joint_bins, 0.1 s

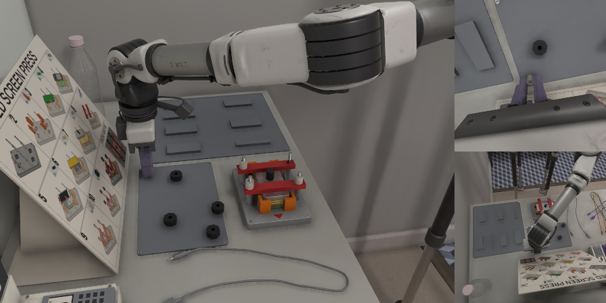R joints -42 89 106 74 87 75 133, 842 57 767, 0 0 -100, -25 97 0, 13. Torso joints 623. Base. Camera 619 706 1268, 8 -82 -57, -100 -10 0

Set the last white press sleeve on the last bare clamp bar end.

122 132 127 140 127 129 123 20 128 128 128 128
